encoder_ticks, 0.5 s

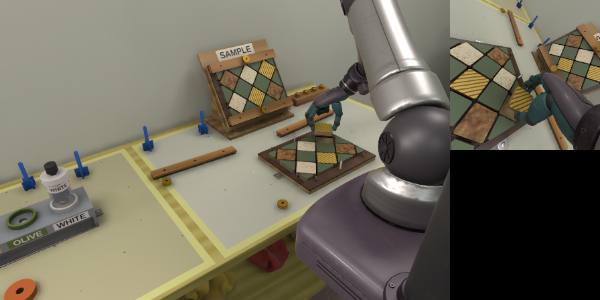R joints 33 63 -25 72 -113 -69 52, 512 -327 72, 1 0 -100, 72 70 0, 51, tips 15 13 125, 24 79 125, 6 80 125, -10 43 56, -22 41 51. Torso joints 724. Base. Camera -134 464 610, 72 -45 -53, -55 -83 -4
2426,2761,1766,2871,760,1261,2636,51,15,13,125,24,79,125,6,80,125,-10,43,56,-22,41,51,724,0,0,2048

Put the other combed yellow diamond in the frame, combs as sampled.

2440,2794,1767,2851,763,1261,2620,36,16,25,123,23,73,125,6,73,124,-10,44,56,-21,41,52,724,0,0,2048
